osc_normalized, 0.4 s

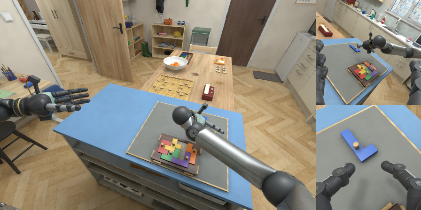R 656 -76 952, 56 -47 -69, -60 -80 6, 40, tips 0 -30 144, 23 103 129, 0 28 146, -23 103 129. L 422 383 1194, 53 -85 -7, -78 -51 35, 126, tips 0 76 145, 23 -74 147, 0 -74 147, -23 -74 147. Camera 136 25 1492, 73 20 -65, 26 -96 0

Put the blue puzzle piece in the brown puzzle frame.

[0.303, -0.046, -0.063, -0.011, -0.004, -0.324, 0.37, 0.000, 0.000, 0.000, 0.000, 0.000, 0.000, 0.000, 0.000, 0.000, 0.000, 0.000, 0.000, 0.000, 0.000, 0.000, 0.000, 0.000, 0.000, -1.00, 0.000, 0.000, 0.000, 0.000, 0.000, 0.000, 0.000, 0.000, 0.000, 0.000, 0.000, 0.000]
